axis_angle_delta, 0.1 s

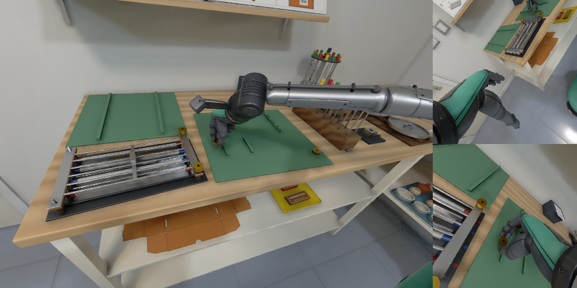R 581 -227 855, 2 0 -100, 99 -10 2, 17, tips 15 30 124, 24 61 125, 6 63 126, -10 40 63, -21 40 56. L 305 386 1011, 0 1 -100, -86 50 1, 96, tips 15 12 123, 21 -106 124, 4 -106 125, -13 -107 122, -28 -104 102. Base. Head -22 25. Camera 203 -35 1186, 69 -35 -63, -37 -92 10

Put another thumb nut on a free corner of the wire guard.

right position: -0.6 2.0 3.0; rotation: -0.11 0.94 0.32 0.1; gripper: 0.2; thumb: 0.1 0.9 -0.2; index: 0.0 -0.3 -0.1; middle: 0.0 -0.6 -0.2; ring: 0.0 0.0 -0.3; little: 0.0 0.0 -0.1
left position: 0.0 0.0 0.0
base: 0.0 0.0 0.0
head: 0.1 -0.1
